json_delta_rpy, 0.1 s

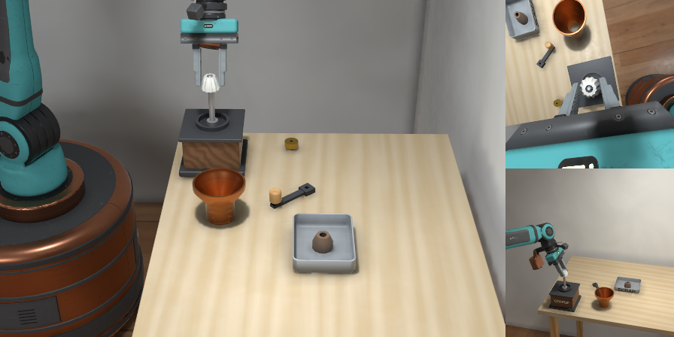R 699 0 191, 23 -34 -91, -83 -55 0, 36. Camera 1664 -1142 939, -51 67 -54, 81 59 -2

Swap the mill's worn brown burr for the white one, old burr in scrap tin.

{"arm": {"position": {"x": 0.0, "y": 0.0, "z": -10.0}, "grip": 0.25}}
